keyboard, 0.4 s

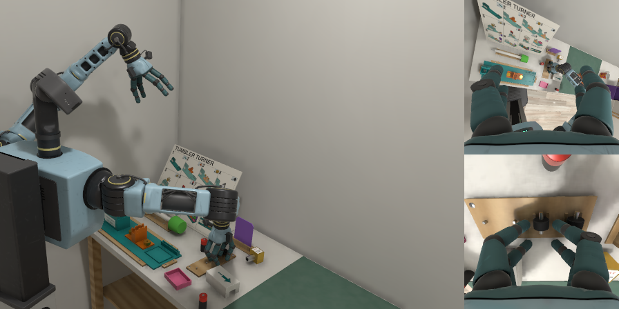R 14 891 1289, 0 100 0, 70 0 71, 32, tips 19 -25 131, 19 24 131, -19 24 131, -19 -24 131. L -253 330 1437, 47 87 16, 81 -36 -47, 112, tips 19 66 131, 19 -66 131, -19 -66 131, -19 66 131. Base. Camera 1697, 2 35 94, 100 -7 0

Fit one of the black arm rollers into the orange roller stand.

R> x10 thumb 0 6 -2 index 0 -9 -2 middle 0 -8 -2 ring 0 8 -2
